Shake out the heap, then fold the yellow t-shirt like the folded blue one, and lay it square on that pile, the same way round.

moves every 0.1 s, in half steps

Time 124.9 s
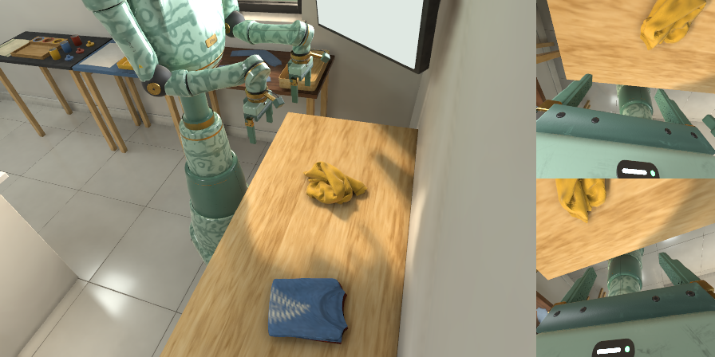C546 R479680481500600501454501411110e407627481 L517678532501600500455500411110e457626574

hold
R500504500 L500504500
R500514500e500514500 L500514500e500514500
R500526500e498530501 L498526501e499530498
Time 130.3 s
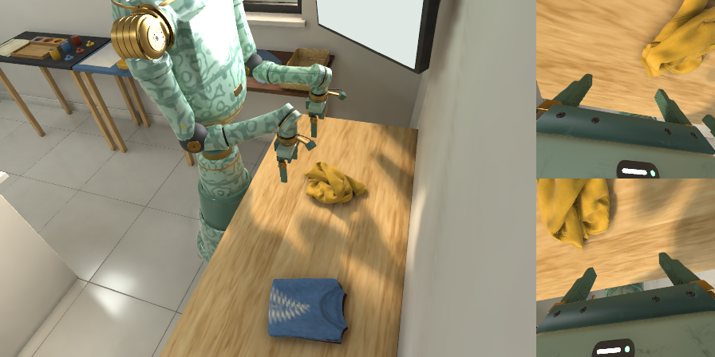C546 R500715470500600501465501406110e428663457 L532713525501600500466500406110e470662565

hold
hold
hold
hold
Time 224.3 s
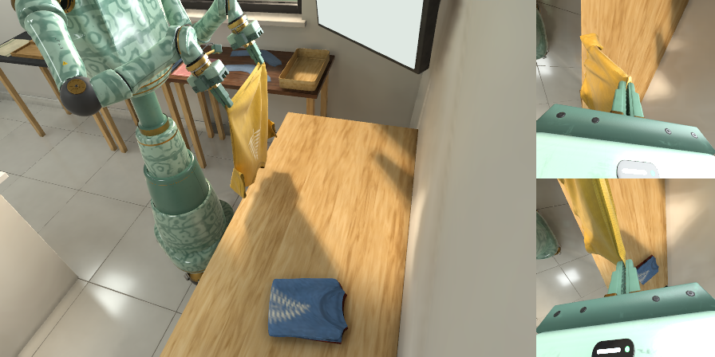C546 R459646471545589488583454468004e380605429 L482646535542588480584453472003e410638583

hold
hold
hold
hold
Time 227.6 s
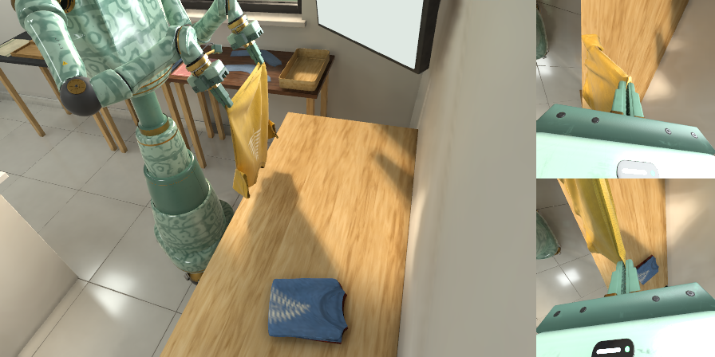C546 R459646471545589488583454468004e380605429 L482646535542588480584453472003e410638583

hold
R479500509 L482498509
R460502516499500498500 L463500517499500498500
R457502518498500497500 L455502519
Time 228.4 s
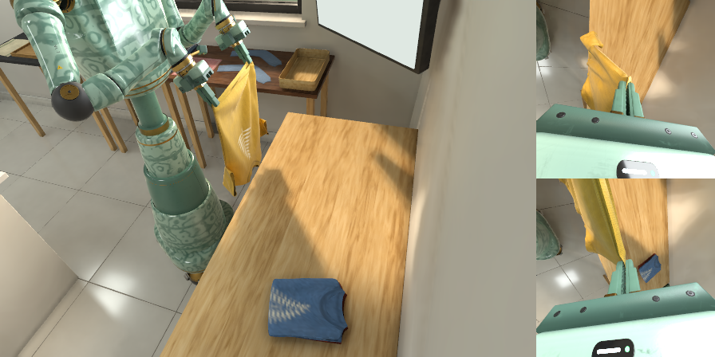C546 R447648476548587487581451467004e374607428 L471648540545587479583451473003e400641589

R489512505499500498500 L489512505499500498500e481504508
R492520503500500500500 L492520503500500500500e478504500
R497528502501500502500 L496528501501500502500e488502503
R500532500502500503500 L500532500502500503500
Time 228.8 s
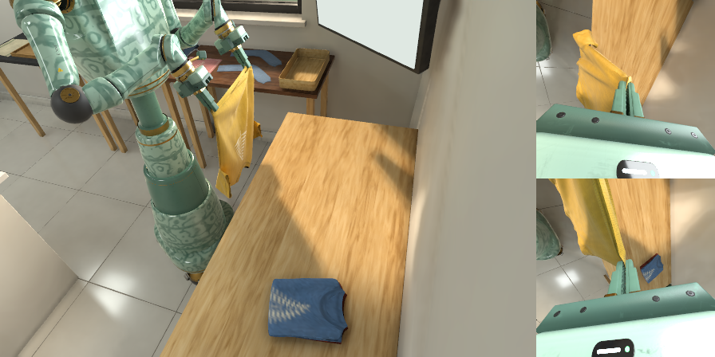C546 R446653476547587488581452467004e372609428 L469653540544587479583452473003e396642590

R502532499502500503500 L503532501
R506524498 L506524498499500503500
R511516495 L511516495
R522510490 L521510489500502500500
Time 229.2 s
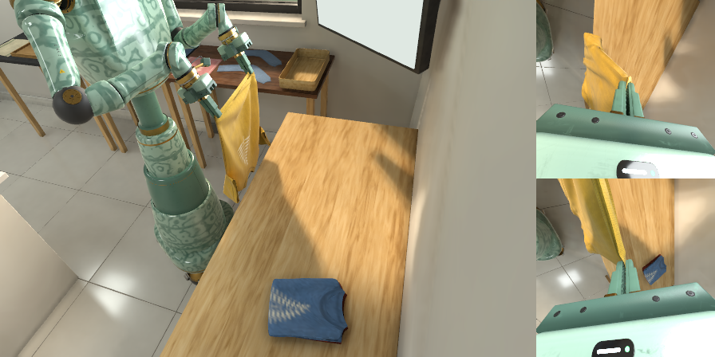C546 R448658475546588488582453467004e372611429 L471658539542588480584453472003e397642592

R531508485 L531508485
R538506482500500500500 L538506482
R542506480 L543506482e541490493
R543506479 L545506481e543488493
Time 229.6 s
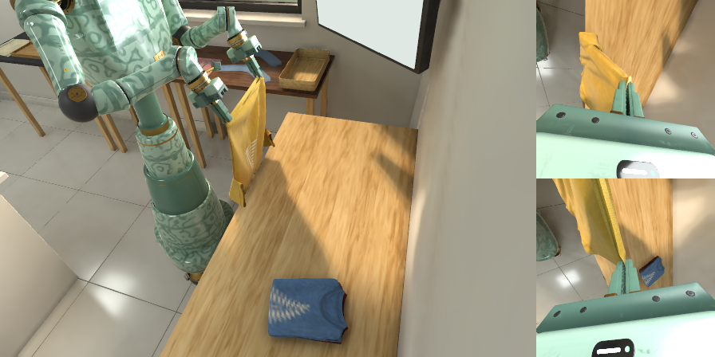C546 R456660472546588488582453467004e375610431 L479659536542588480584453472003e405640590

R543504479500500500500 L543506479e541488490
R540506481 L540506481e537488490
R538508482 L536508482e533488493
R534508483 L532510484
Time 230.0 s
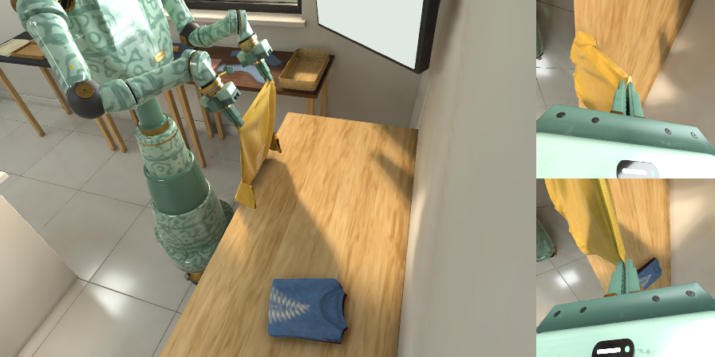C546 R466662467545588488582454467004e380609433 L489662531542588480584453472003e413638587

R529510486499500498500 L529512486
R527514487 L527512487499500498500
R527514487 L527512487
R527514487 L527516487499500498500
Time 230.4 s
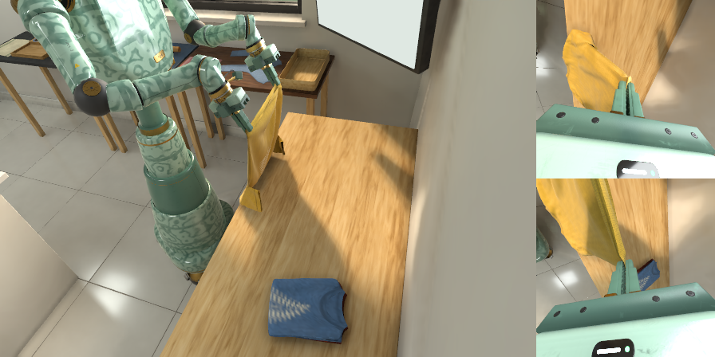C546 R472665464546588488582453467004e383610435 L496665528543588480584453472003e418635586

R528516484501500497500 L529516486
R529516486 L528516489
R527516487499500498500 L526518488499500498500
R526518488 L526520488
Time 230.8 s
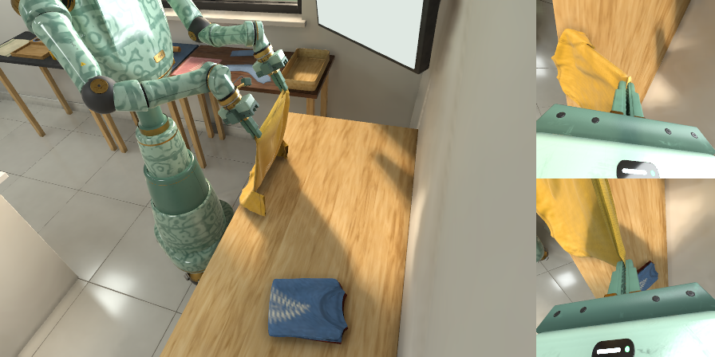C546 R479669461546588488582452468004e387610438 L502669525543588479584452472003e423632584

R523520487499500498500 L524520489499500498500
R523522487 L524520489
R523522487 L523522487501500497500
R524522489499500498500 L523522487
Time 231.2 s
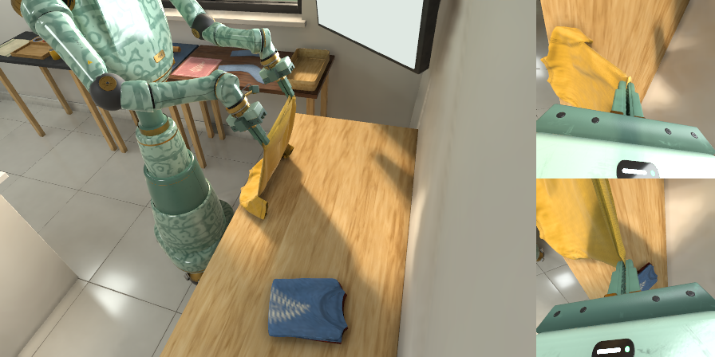C546 R484674458547587488582452468004e390610442 L508674522544587480583452472003e428629581

R524522489 L523522487499500498500
R524524489501502497500 L521524489
R521524489 L521524489499500498500
R520526490499500498500 L520526490
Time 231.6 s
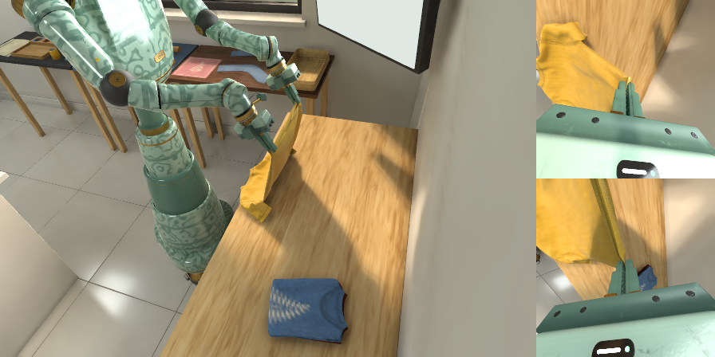C546 R489680455548587487581451467004e395611447 L513680519545587479583451473003e432625578

R518524491 L518526491499502498500
R510514493499500498500 L511514495
L502502499499500498500
hold
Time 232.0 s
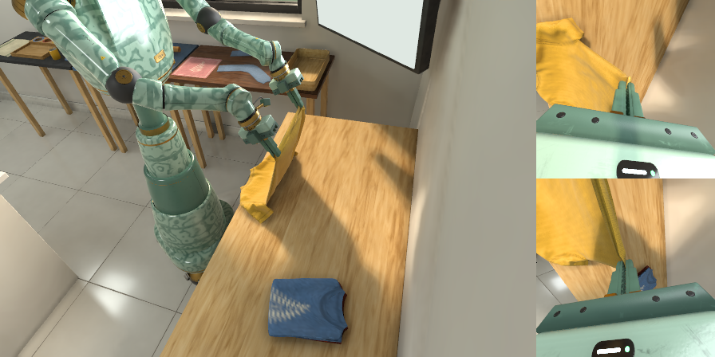C546 R492683454548587487581450468004e397611450 L515683518545586478582450473003e435622576

R498498501
hold
hold
hold
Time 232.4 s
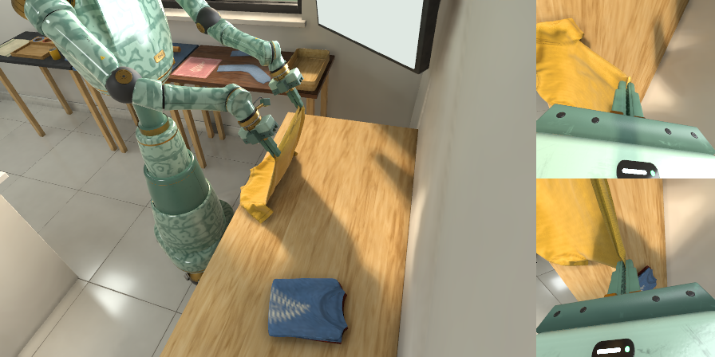C546 R492683454548587487581450468004e397611450 L515683518545586478582450473003e435622576

hold
hold
hold
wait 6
R498500501
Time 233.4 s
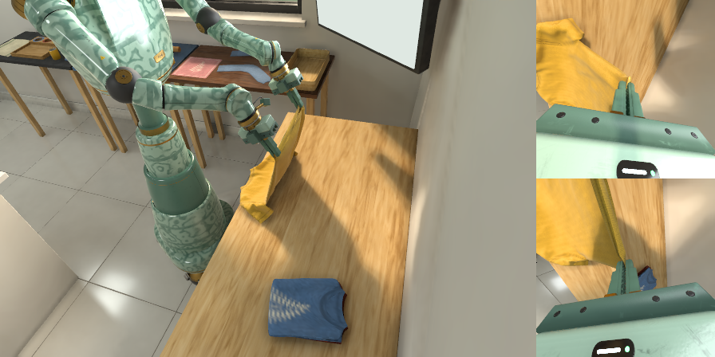C546 R491683454548587487581450468004e397611450 L515683518545586479582450473003e435622576

R497500502 L497500502 B501500500
R494498502 L494500502 B502500500
R492498503 L492500503 B503500500
R492500503 L493498504 B504500500
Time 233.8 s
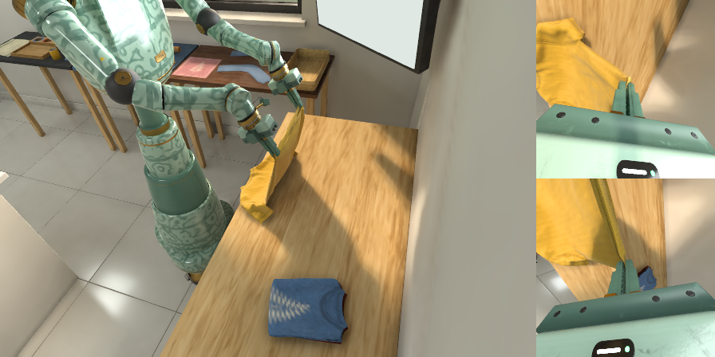C546 R491683454548587487581450468004e397611449 L514683519545586478582450473003e434623576

R491500504 L492498505 B505499500
R489500505 L489498505e496508512 B506499500
R486500504 L487500506 B507500500
R486498507 L486500507 B508500500
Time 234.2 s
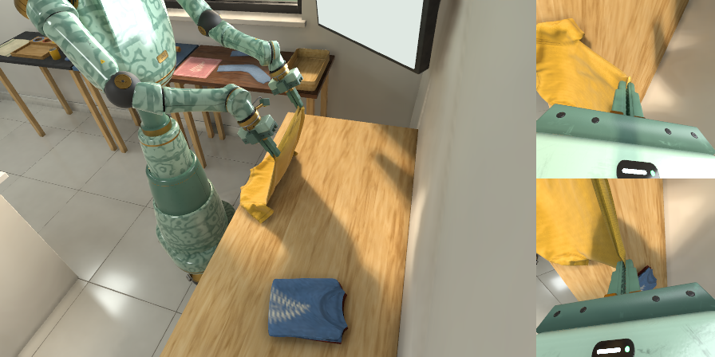C546 R491683454548587487581450468004e397612447 L515683519546586479582450473003e435625578

R484498508 L484500508 B508499500
R483500506 L484500508 B509499500
R481500508 L481498508 B510499500
R481500508 L479500509 B511499500
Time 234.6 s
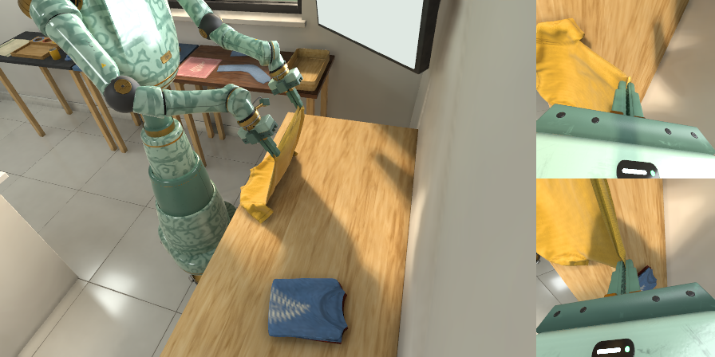C546 R491683454548587487580450468004e398613443 L514683518546586478582450473003e436628579

R478500510 L479500509 B512499500
R477500513 L478500510 B512500500
R476500511 L476498511 B512500500
R476498511 L474498512 B513499500
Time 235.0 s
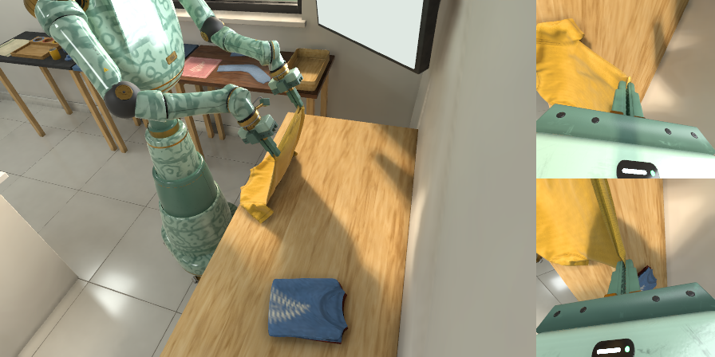C546 R491683455548587487580450468004e399615438 L514683519545586478582450473003e436632580

R474498512 L474500512 B514499500
R473500510 L474500512 B515499500
R473500513 L474500512e481514519 B515499500
R472500511 L473500513 B515499500
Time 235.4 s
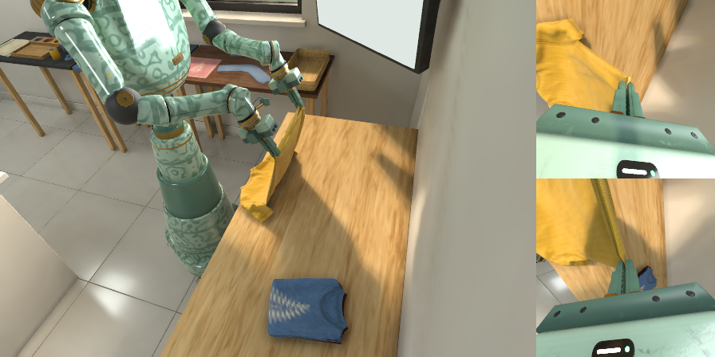C546 R491683454548587487581450468004e400616433 L515683519546586479582450473003e437635581

R470500512 L471500514 B515499500
R469500515 L468498514 B516498500
R470500512 L470500512 B517498500
R470498512e483500489 L470500512 B517499500
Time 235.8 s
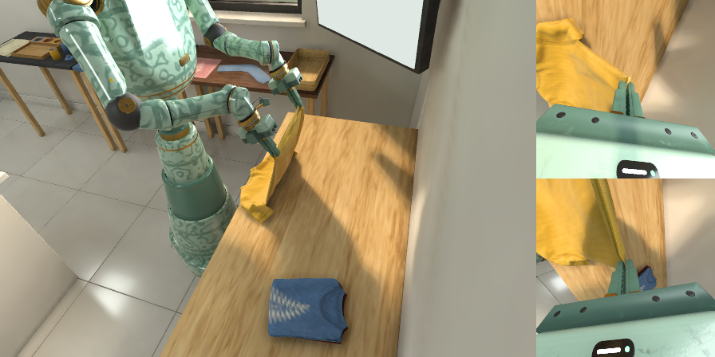C546 R491683454548587487580450468004e402618429 L514683518546586478582450473003e438638581

R469500515 L471500514 B517499499
R469500515 L469500515 B517499499
R467500515 L467498515 B517499500
R468500514 L468498514e477508520 B517499500
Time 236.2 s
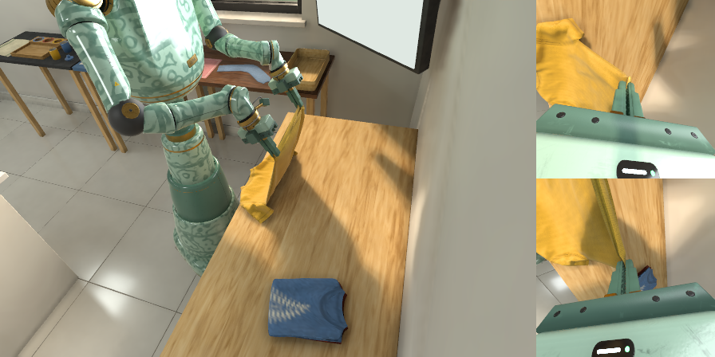C546 R491683454548587487580450468004e404618424 L514682518546586478582450473003e438640582

R468500514 L468500514e480506520 B517499500
R469500515 L470500512 B517499500
R468500514 L469500515 B517499500
R468500514 L468500514 B517498500
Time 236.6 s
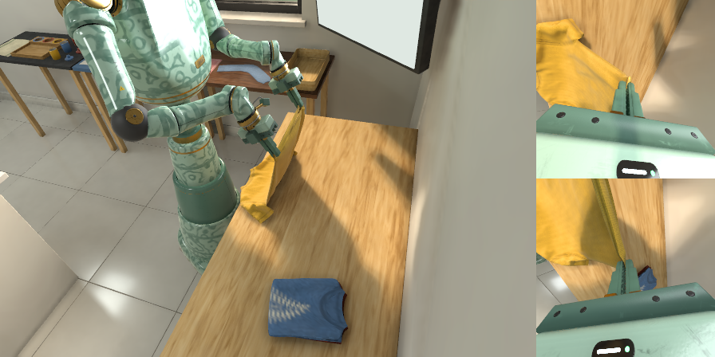C546 R491683454548587487580450468004e407619420 L515683519545586478582450473003e440642583

R468500514 L468500514 B517498500
R470498512 L468500514 B517499500
R471500514 L471500514 B516499500
R471500514 L473500513e480502518 B516499500
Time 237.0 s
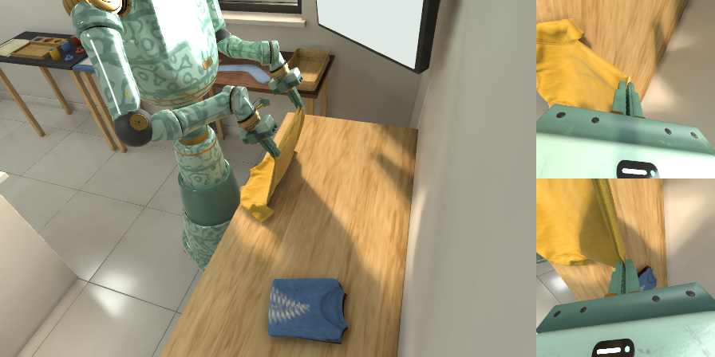C546 R491683454548587487581450468004e409620416 L515683518545586478582450472003e440643583

R471498514 L470498512e480502518 B516499500
R473500513 L472500511e478502517 B515499500
R473500510 L474500512e478500514 B514499500
R473500510 L473498513e478500514 B514499500
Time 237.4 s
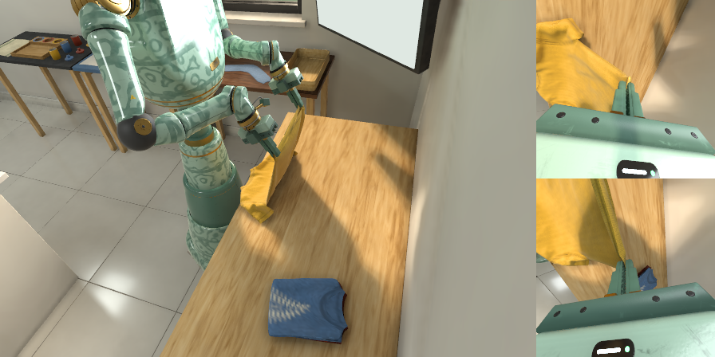C546 R491683454548587487581450467004e412621413 L515683518545586478582450472003e442643585

R474498512 L474498512e480500513 B514499500
R476500511 L476500511e482500512 B513499500
R476500511 L478500510e482498512 B512499500
R478500510 L478500510e482498512 B512499500
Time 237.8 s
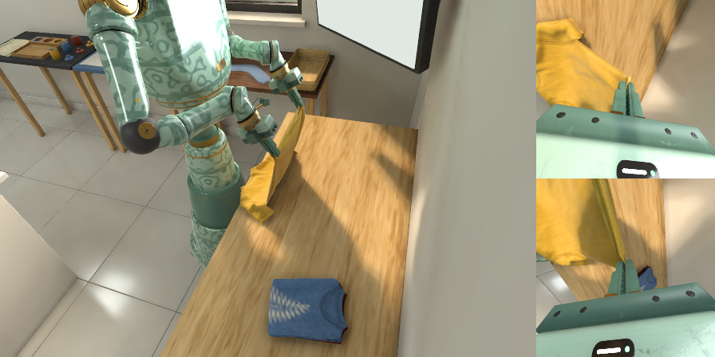C546 R491683454548587487581450467004e414622410 L515683518545586478582450472003e443643585

R479498509 L478500510e484498513 B512499500
R481500508 L482500509 B510500500
R482500509 L482498509 B510500500
R482498509 L484498508 B509499500
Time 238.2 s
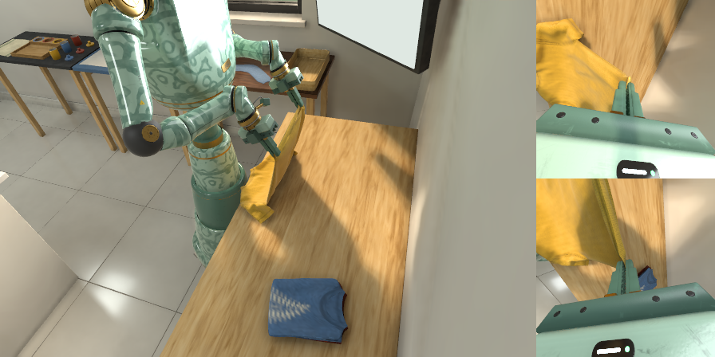C546 R491683454548587487581450467004e416622409 L515683518545586478582450472003e444642586

R484500505 L486500507 B508499500
R486500504 L484500505 B507499500
R489498505 L488498503 B506500500
R490498507 L489500505 B506500500
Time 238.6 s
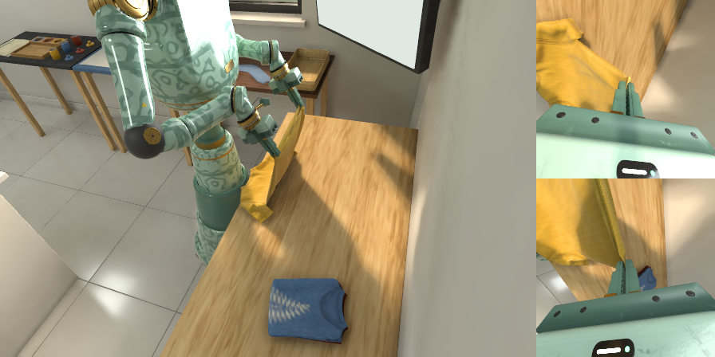C546 R491683454548587487581450467004e417623407 L515682518545586478582450472003e444642586

R492500505 L492500505 B505500500
R493500504 L495500503 B504500500
R494500502 L495498503 B503500500
R496498501
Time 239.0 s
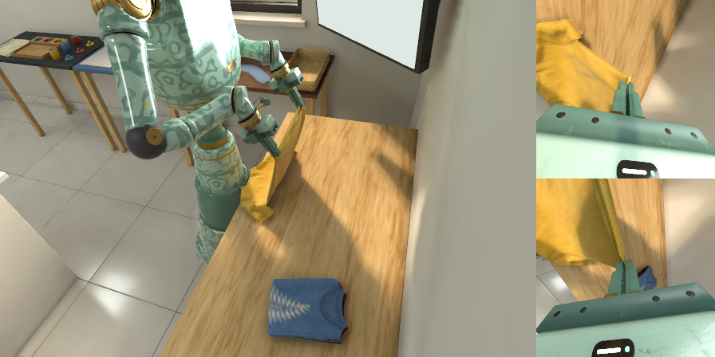C546 R491683454548587487581451467004e418623407 L515683518545586478582450472003e444642586

R497498502 L497498502 B501499500
hold
hold
hold
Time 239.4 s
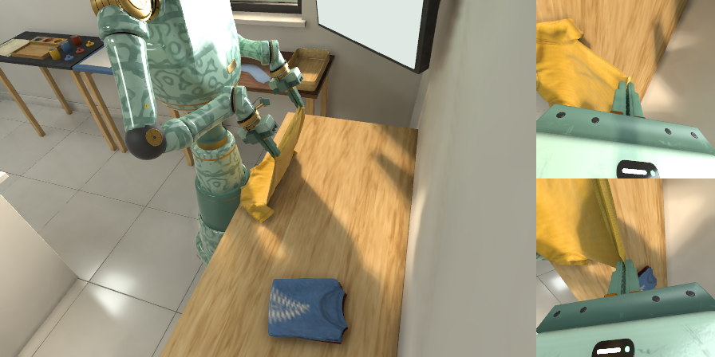C546 R491683454548587487581451467004e418623407 L515682518545586478582450472003e444642586

L500500500
hold
hold
hold
R508510487 L511510488
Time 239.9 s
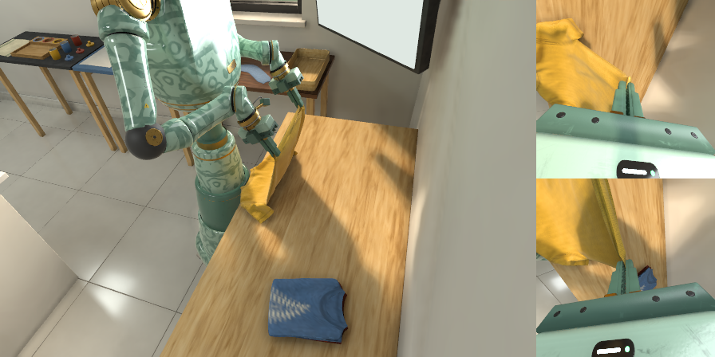C546 R491683454548587487581451467004e418623407 L515683518545586478582450472003e444642586

R516520477501500502500 L521520477501500502500
R520524472 L526524471
R521522474 L526524471
R520522475 L524522475499500503500
